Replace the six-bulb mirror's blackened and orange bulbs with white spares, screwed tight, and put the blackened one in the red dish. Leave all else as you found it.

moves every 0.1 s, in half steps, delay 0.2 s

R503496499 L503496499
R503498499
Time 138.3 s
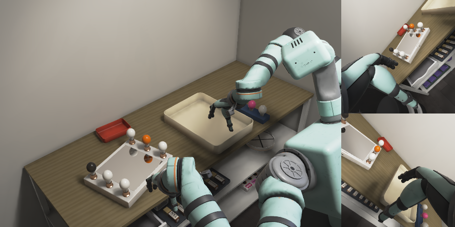C536 R537687497500600500438500579081t513490603i518589604m503590605e602629532 L489685413500600500562500421080t513510603i518411604m503411605e538658332

R503500495494502501500
R503504488487504501500e498506503
R504508479478506500500e503504507
R505512470469508499500e503504507
R507512459460512500500e503510509
R506510449451516499500e503510509
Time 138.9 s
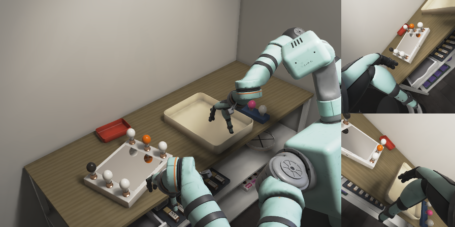C536 R537688494500600491441507580081t513490603i518589604m503590605e602629533 L489685412500600500562500421080t513510603i518411604m503411605e538658332

R507506441442522498500e504516512
R506498432431532496500e507514514
R503486426422540492500e509514515
R499472421413548487500e508520517
R492454424404556483500e510522518
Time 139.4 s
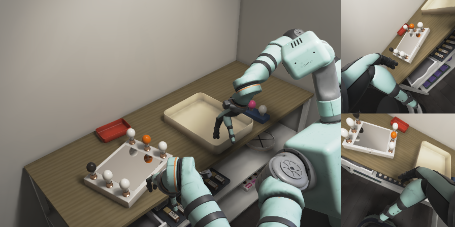C536 R538691478495583445457548576081t513490603i518589604m503590605e604632535 L489685412500600500562500421080t513510603i518411604m503411605e538658332

R481434433396564476500e513522520
R469416449392572468500e512518518
R455406473387578461500e514520519
R443402504382582455500e513528520
R434408536377584447500e515530521
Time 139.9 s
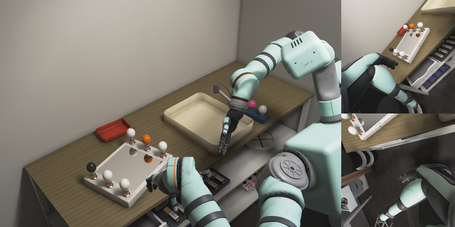C536 R532675457459516410502599517081t513490603i518589604m503590605e606635539 L489685413500600500562500421080t513510603i518411604m503411605e538658332

R429422569373586442500e515532521
R429442599373586439500
R439470620374586438500
R451498635375586439500
R469526640379586444500
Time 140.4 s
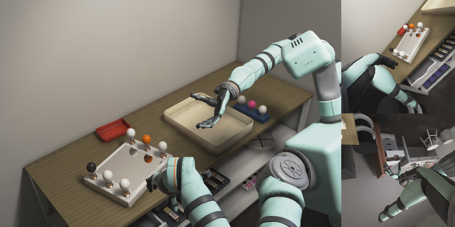C536 R512652472404483479512543411081t513490603i518589604m503590605e610641544 L489685413500600500562500421080t513510603i518411604m503411605e538658332

R488550637384586447500
R507568629392584449500
R527580613402582453500
R542582596414580456500e512518510
R553578580423576460500e512508508
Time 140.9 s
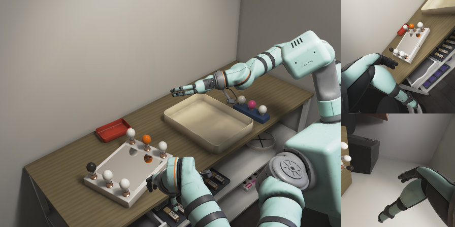C536 R505664510424552539437455436081t513490603i518589604m503590605e615646548 L489685413500600500562500421080t513510603i518411604m503411605e538658332

R561570563433572464500e510510507
R566562550445566467500e508510505
R563550538456558469500e507506504
R558538528465552473500e505506503
R552528519472544477500e503506502
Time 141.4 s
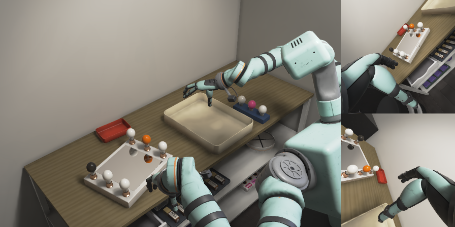C536 R521686530475594521408470524081t513490603i518589604m503590605e619650551 L489685413500600500562500421080t513510603i518411604m503411605e538659332

R542520513479534481500e503504502
R532514509487524487500e502504501
R522508507491516492500e500504500
hold
R506498499
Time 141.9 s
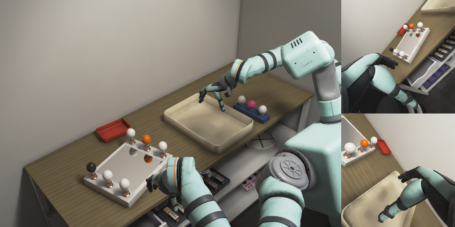C536 R533695535498600502420497560081t513490603i518589604m503590605e621651552 L489685412500600500562500421080t513510603i518411604m503411605e538659332

hold
hold
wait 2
R503494499
R504494500
R504494500
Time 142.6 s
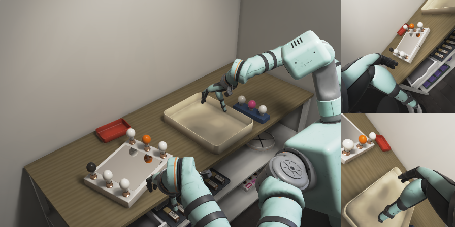C536 R535695535500600500422500563081t513490603i518589604m503590605e622651552 L489685413500600500562500421080t513510603i518411604m503411605e538658332

hold
hold
hold
Le485526505
Le472558510
Le467570514
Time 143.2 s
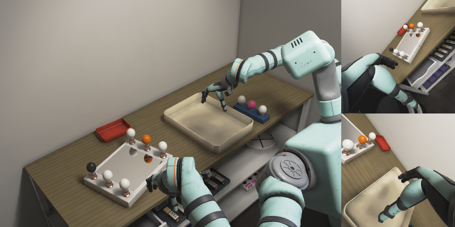C536 R535695535500600500422500563081t513490603i518589604m503590605e622650553 L489685412500600500562500421080t513510603i518411604m503411605e538661332

Le462572523
Le461570527
Le464564529
R503498499 Le464562534
R503500499500506500500t500506501i500494501m500494500 L502498508500504500500t500494501i500506501m500506500e464544534
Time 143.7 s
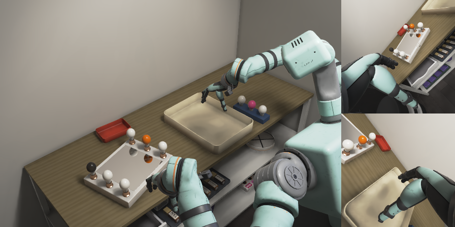C536 R535695535500600500422500563081t513490603i518589604m503590605e622650552 L489685412500600500562500421080t513510603i518411604m503411605e531677336

R503510499500512500500t500511501i500489501m500488500 L500502522500512500500t500489501i500511501m500512500
R503516499500520500500t500511501i500488501m500488500 L501504536499522502500t500489501i500512501m500512500
R503522499500528500500i500495500m500498500 L499508549499532502500t500495500i500503500m500499500
R503528499500534500500t500513501i500493501m500497500 L499512561500536500500t500487501i500507501m500503500
R501530498500534500500t500502500i500499500m500497500 L499514568500536500500t500498500i500501500m500503500e445508548
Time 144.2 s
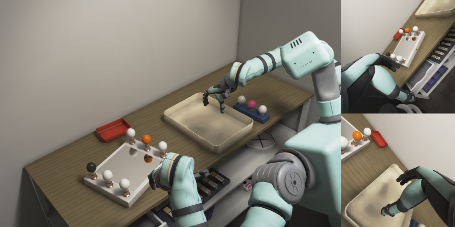C536 R535699535500600500432500574064t513501605i518577606m503579605e619650551 L488687420500600500548500412065t513499605i518423606m503421605e520687345

R503528499500534500500t500502500i500498500m500495500 L500514574502536501500t500498500i500503500e445504552
R503524499502534501500t500504500i500498500m500498500 L499514575502536501500i500501499m500504500e446498553
R503518499501530498500t501522497i500487499m500493499 L499516575502536501500t500488499i500506500m500504500
R503510499500522500500t500501500i500499500m500498500 L499514575502538501500t501472496i500516499m500509499
R503506499500514500500t501511498i500492499m500494499 L499514575503538499500t500497500i500503500m500503500
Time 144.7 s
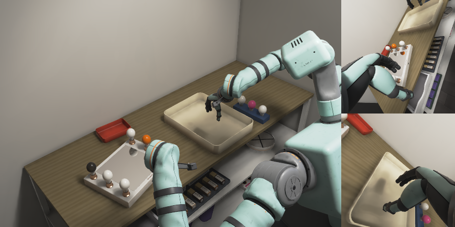C536 R535706535500600500456500590054t513508605i518573606m503575605e613650548 L487692438500600499519499402057t513495605i518426606m504425605e509687355

Rt499487500i500507499m500502500 L498514577503536499500t500511500i500494500m500498500
Ri500505500 L496514576502536501500e457494567
L497514574502536501500e459498574
Rt500495500 L499514575502536501500e463502576
L499516575503536499500e466510585
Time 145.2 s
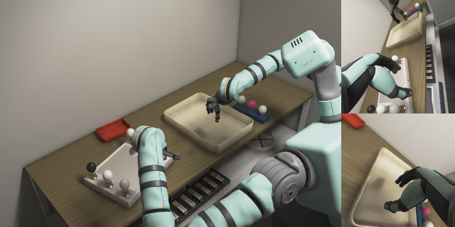C536 R535708535500600500464500593052t512508604i518572605m503573605e610650546 L486697459500600499484499401053t513493605i518427606m504427605e496683371

L498516577503538499500e474520592
L498514577503538499500e479524599
L499512575502536501500e486522603
L501516577502536501500
L499514575502536501500
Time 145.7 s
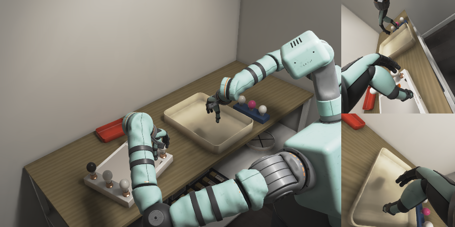C536 R535708535500600500464500593056t512505604i518573606m503574605e610650546 L484702480501600499451500413056t513495604i518426606m504426605e487685393

L499514575502536501500
L502512568502538501500
L503510559502538501500
L502508544502532501500
L502504530502524501500
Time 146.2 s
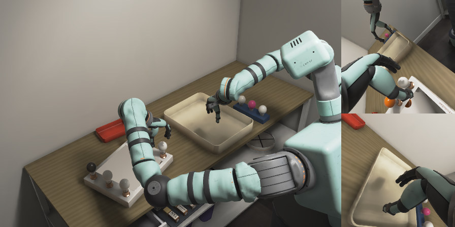C536 R535708535500600500464500593056t512505604i518573606m503574605e610650546 L483707499500600499424500435056t513495604i518426606m504426605e487687420

L502500516502514501500
L501498506
hold
hold
hold
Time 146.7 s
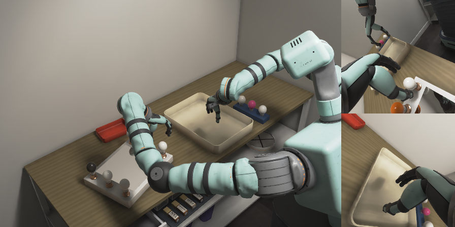C536 R535708535500600500464500593056t512505604i518573606m503574605e610650546 L483708505500600500415500447056t513495604i518426606m504426605e489685432

hold
L506494499
L506492499
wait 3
B502503501
B508510505
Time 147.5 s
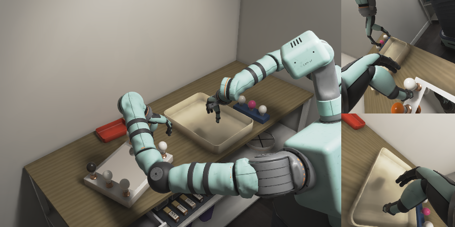C536 R535708535500600500464500593056t512505604i518573606m503574605e610650546 L483708505500600500415500447056t513495604i518426606m504426605e489685432

B517521510
B525532515
R492502497 B532540518
B536545521
B537547522
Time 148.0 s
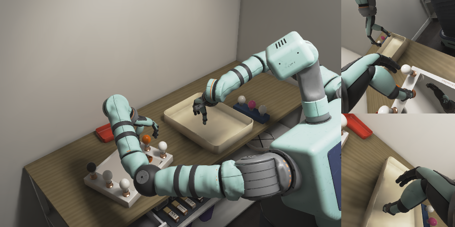C536 R514708531500600500460500592056t512505604i518573606m503574605e588650545 L463708499500600500417500444056t513495604i518426606m504426605e472685426

B536546522
B533542520
B528535516
B520526512
B512515508
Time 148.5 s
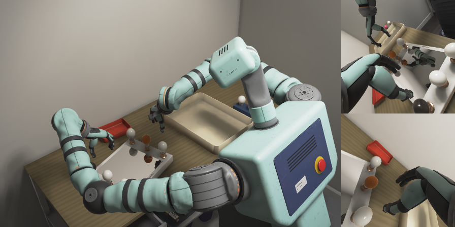C536 R477708522501600500454500589056t512505604i518573606m503574605e554650542 L429708486500600500422501438056t513495604i518426606m504426605e446685415

hold
hold
hold
hold
hold
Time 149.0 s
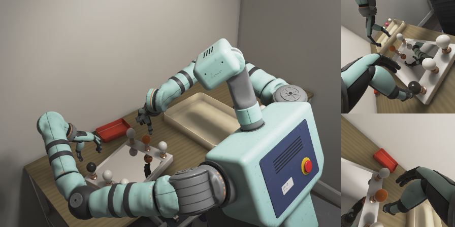C536 R469708520500600500452500588056t512505604i518573606m503574605e542649541 L422707483500600500423500437056t513495604i518426606m504426605e437685410

hold
hold
hold
hold
hold
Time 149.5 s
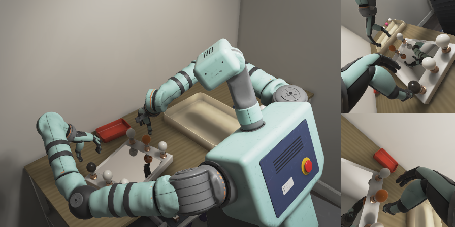C536 R469708520500600500452500588056t512505604i518573606m503574605e541650540 L421708483500600500423500437056t513495604i518426606m504426605e437685411

R502510501500506500500t500504500i500497500m500496501 L500508500500506500500t500497500i500503500m500504500
R501522503500512500500t500505500i500499500m500499500 L498522503500512500500
R498534503500520500500t501516499i500492500m500495500 L497536505500520500500t500497500i500503500
R498542503500526500500t500501500i500498500m500498500 L497542505499526502500t500492500i500502500
R500542504502528501500t501509499i500494499m500495499 L498542503499528502500t500499500i500501500
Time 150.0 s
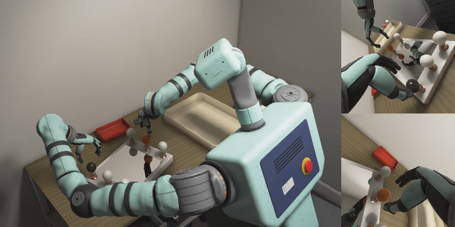C536 R468712520501600500458500591051t513508604i518572606m504572605e540651540 L420712484500600500419500442051t513493604i518429606m504429605e437686412

R502538501502526501500t500501500i500498499m500498500 L502538501500526500500t500495500i500503500m500502500
R503530499499522502500t500507500i500493500m500493500 L503530499502520501500t501486498i500510499m500507499
R503520499499516502500t499509500i500489500m500489500 L503518499501514503500t500496500i500504500m500505500
R503508499500508500500t500510500i500489500m500488500 L503506499499508502500t499494500i500506500m500508500
Rt500499500i500499500 Lt499504501i500509500m500511501
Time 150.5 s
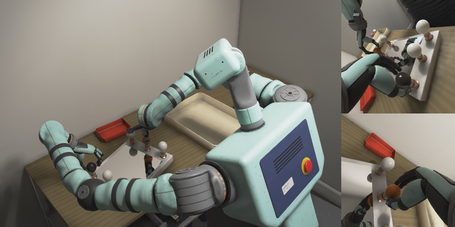C536 R468723521500600500481500598031t513519604i518562605m504562605e534656534 L419723484500600500407500462034t513482604i518436605m504435605e440688420

R503500499t501511497i499493498m500499499 Li500512500m500512500
Rt503523492i499485495m500496497 L503498499t500492499i500504499m500500499
Rt504532487i499479493m500493496 Lt501478495i499508497m500500498
Rt503530488m500492497 Lt503467489i499515494m500504497
Rt504530488i499478493m500490497 Lt502473491i499515495
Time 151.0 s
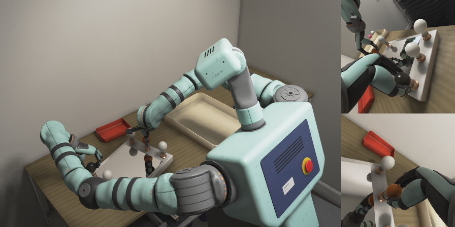C536 R468723521500600500482500598028t513520604i518561605m503560605e534656534 L420723484500600500407500464030t513484605i518441606m504441605e440688421

R503498502500492500500 L503496502500492500500t502477493i500515496
R503500502500476500500 L503498502500478500500t502475491i500517495m500508497
R503500502500442500500 L503498502500442500500t502472489i499519494
R503500502500408500500 L503498502500408500500t503472489m500509497
R502500501499392502500t499530488i501477493m502493498 L502498501502390501500t507471489i498517494e508550414
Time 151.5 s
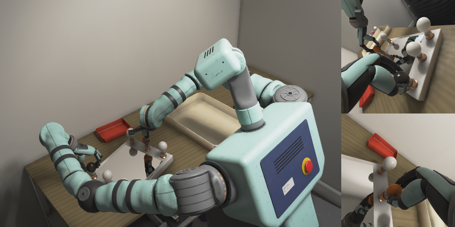C536 R468723521501600500462500592026t516521604i516561605m502558604e538658538 L420724484500600499417500445027t510480604i519441605m503440605e440691416

R500500500499386502500 L499496502502386501500
R499500497500384500500t494529488 L499496502503386499500
R501502498500386500500 L500498500503390499500e510520452
R503502499498392499500 L500498500502394501500
R502500501499396502500 L500498500502398501500
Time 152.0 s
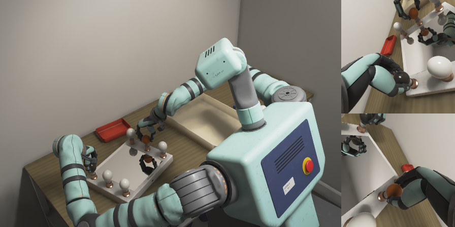C536 R468723521501600500403501525027t512521604i518561605m504560605e554664549 L420724484500600499495499400027t513480604i519441605m503440605e441699397

R501500503499394502500t504529489m500489497 L500498500501396498500
R502500501500392500500 L500498500501392498500
R500500500499390502500 L500498500500390500500e512520567
R501500498497388501500 L501498498500390500500
R501500498497400501500t505530488m500491497 L501496498500404500500
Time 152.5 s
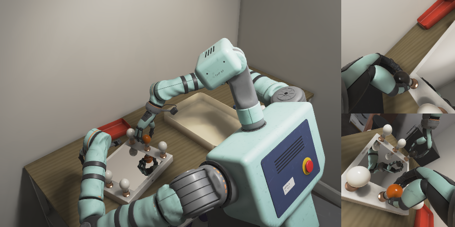C536 R468723521501600501434501425027t510521604i518560605m503560605e553672549 L420724485501600500587499450027t514480604i519440605m503440605e443703401

R501500498499418502500 L501496498499420502500
R502498497502426501500t506529489i499479493e430510436 L501498498499428502500t502476492i498516495m501506498e530514572
R502500497502442501500t502515497i499490498m501496499 L503496499500444500500t501488497i499508498m500503499e495472542
R502500497500462500500t499500500i499500500m501500500e457510453 L501496498500464500500t501500500i501500500m499500500e465440511
R504500498502484501500t499499500i500501500m500501500 L502496494t501501500i501499500m500499500e471452498
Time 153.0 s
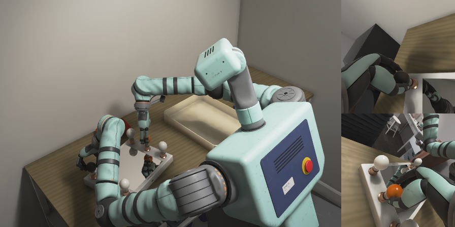C536 R468723521500600500498500400027t511520604i519560605m503560605e539675537 L420724485500600500598500517027t513480604i518440605m503440604e449707418

R504500498502506501500t499500499i500502500m500502500 L503496495498506499500t501501500i500498500e493490493
R504500498501536498500t500499499i501502500m500503500 L505496496498536499500t501501500i500497500m500497500e504518476
R503498499500570500500t500498500i500503500m500504500 L504498498500570500500t501502500i500496500m500496500
R503496499502592501500t502491500i500507500m500508500 L501496498500592500500t499508500i500492500m500493500
R506494499501604503500i499505500m500505500 L503494499502604501500t499507500i499494500m501495500
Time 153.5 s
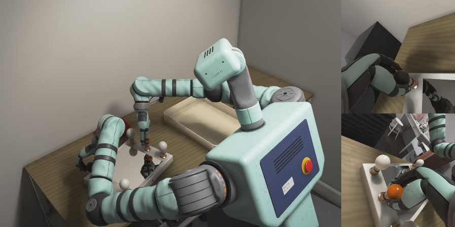C536 R468724521501600500489500401033t510516604i518563605m503562605e537677535 L420724484501600500600499509033t515484604i519437605m503438605e444700416

R504496500499608502500t502495500 L504494498502610501500t499504500i499498500
R503496499499610502500t501499500 L501494498500612500500t499501500
R503496499499610502500e536482521 L500496500501612498500
R501496498499608502500t501501500 L499496497501610498500
R501498498499610502500 L499496497501610498500
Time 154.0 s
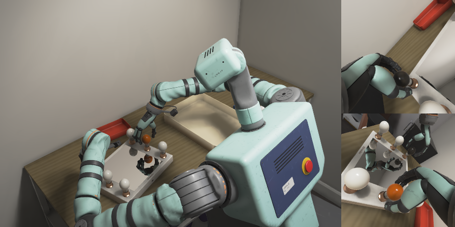C536 R468724521501600501411502455046t512509604i518568605m503568605e557678550 L420724484500600498562499421045t513490604i518432605m504432605e440697396

R501498498501612503500 L501498498501610498500
R500496500502612501500 L500496500501610498500e496500557
R500496500502610501500 L502496501501610498500
R502496501502612501500 L503496502501612498500
R502494501501612498500e420476443 L504494500502612501500
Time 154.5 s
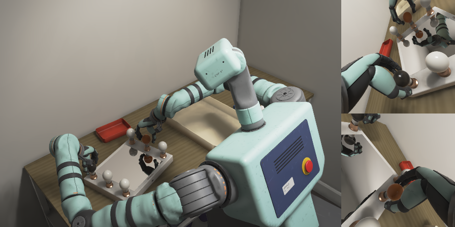C536 R468724521500600499416501554045t513510604i518568605m503568605e554674548 L419724484500600499464499407045t513490604i518432605m504432605e439694397

R503494499501596498500t500505501i500496500m500496501 L503494499502596501500t500495500i500505500m500504500
R503494499503562499500t500511501i500490500m500490501 L503494499499560502500t500489500i500510500m500509500
R503496499503528499500t500512500i500488500m500488500 L506496499499526502500t500488500i500512500m500511500
R503496499501500498500t500511500i500488500m500488500 L504496498499500502500t500489500i500512500m500511500
R503496499501470498500t500499500i500500499m500496500 L504496498499470502500t500498499i499502499m500499500
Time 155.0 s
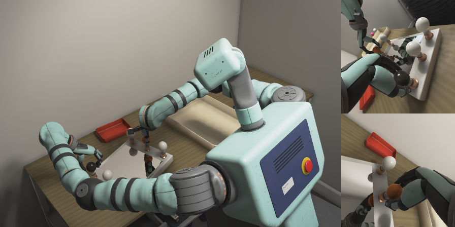C536 R468724521500600500480500598033t513516605i518562605m503562606e537669537 L419724485500600501408501461033t513484604i518438605m504438605e439686419

R503496499500430500500t501511497i500493498m500497498 L501496498497430501500t501485496i499509497m500501499
R504496498498402499500t501523492i499485495m500494496 L501498498500400500500t503473491i499516494m500505497
R504496498500392500500t503533487i499477493m501490495 L501496498502390501500t504469489i499520494m500509497
R503496499499390502500t502531488i499477492m501489496 L501494498502388501500t505469488i499522493m500510497e506526421
R503494499499388502500i500476492m501488496 L503496499502388501500
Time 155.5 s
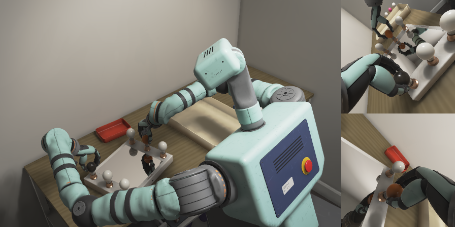C536 R468724521501600500424501565027t513520604i517560605m503558605e549675546 L419724484500600499450499413028t511481604i519440605m503440604e438692402

R503494499499388502500 L503496499503388499500
R503494499497390501500 L503494499503390499500t506470488e503504481
R503494499498390499500 L503496499500390500500
R503494499497390501500 L503496499500390500500
R503494499497390501500 L503494499502388501500
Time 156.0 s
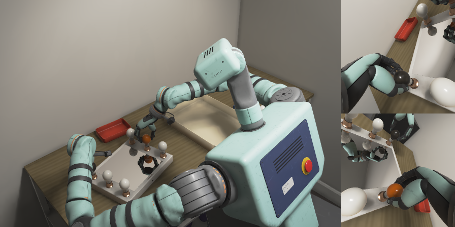C536 R468724521501600501406502467026t512520604i519560606m503559606e559677551 L419724484500600499550499414027t511480604i520440605m503441604e439694392

R504494498497390501500 L503496499502388501500
R504494498497388501500 L503496499500390500500t507470488i497523492
R504494498500388500500 L503496499498390499500
R504494498500404500500t504519494i498485496m500492497 L504496500500404500500t504481494i498514496m500505498e503474583
R504494498500438500500t501503500i500498500m500499500 L503494502499438502500t500496500i500502500m500501500e489450550
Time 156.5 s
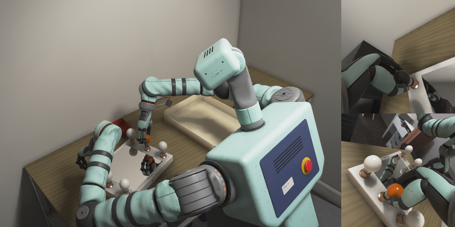C536 R468724521500600500471500404026t510520604i519560606m503559606e547680543 L420723484501600501599499490027t512480604i520440605m503442604e440696406

R504494498502470501500t501500500i500501500m500501500 L503494499497468501500t500501500i501499500m500499500
R506494499502490501500t499500500i501502500m500502500 Li501498500m500498500
Rt500500499i500502500m500502500 Lt501501500i500498500m500498500
Rt500499500i500502500m500503500 Lt501501500i500497500m500497500
R504496498t501493500i500506500m500507500 Lt502508500i499493500m500493500
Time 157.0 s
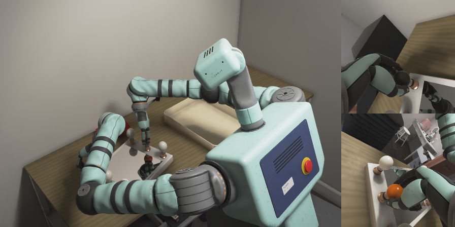C536 R468723521500600500511500401032t511517604i519563606m503561606e534676532 L419723485500600500595500530032t510483604i520438605m503439605e439689417

Rt501490500i499507500m500508500 Li499494500
Rt501494500i499504499m500505499 Lt501505500i498497500
Rt501498500 Lm501498500
Li499500500
Lt500499500
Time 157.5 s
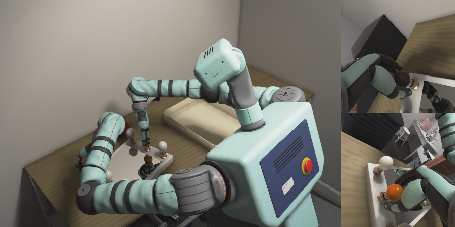C536 R468723521500600500511500401046t512510604i518568605m503569605e534676532 L419723485500600500595500530045t512490604i518432605m503432605e439689417

hold
Rm500499500
Le501500503
R507496497500506500500 L504496498500506500500e498496496
R507496497500518500500 L504496498500518500500e496498488
R506498499500550500500 L504494498500550500500e498514463
R504498500500586500500 L504496500501586498500e501534436
R503496499500606500500 L503494499502604501500
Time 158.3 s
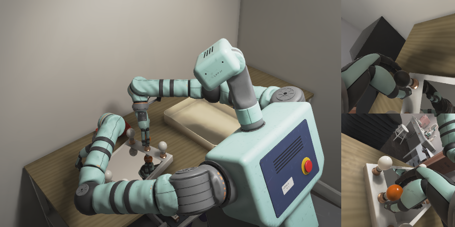C536 R468723521500600500500500400045t513510604i518568605m503568605e539678537 L420723484500600500598500519044t512489604i518432605m504432605e438689413

R503496499499610502500e580516549 L501494498502610501500
R503496499499610502500 L501494498500612500500
R503498499499610502500 L501496498502612501500
R504498498501610503500 L501498498503610499500
R502496497499610502500 L499498497501610498500
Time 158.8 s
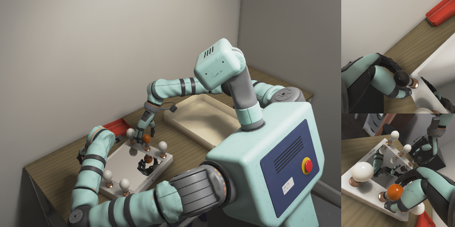C536 R468724521501600501416502446045t513510604i518568605m503568605e559678550 L420723484500600499570499428044t512489604i518432605m504432605e437690392

R501496498499610502500 L500496500501610498500
R500496500500612500500 L500496500501610498500
R502496501502612501500 L501496498500610500500
R500496500502612501500 L503496499502612501500
R502496501502612501500 L504496500500612500500
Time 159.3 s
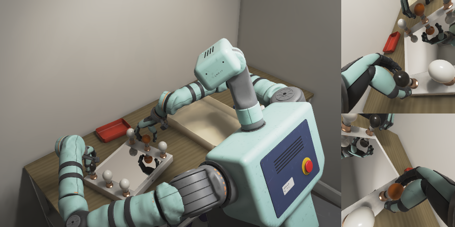C536 R468724521501600499406501535045t513510604i518568605m503568605e556674549 L420723484500600499484499401044t512489604i518432605m504432605e437689393

R503496499503608499500t500502500i500498500m500499500 L503494502500608500500t500498500i500502500m500501500
R503494499503580499500t500508500i500492500m500493500 L504494500500580500500t500493500i500507500m500507500
R503494499501544498500t500512500i500488500m500488500 L503494499499544502500t500488500i500512500m500511500
R504494498501512498500t500512500i500488500m500488500 L504494498498512503500t500488500i500512500m500511500
R503496499501488498500t500511500i500499500 L504494498499488502500t500495500i500503500m500510500
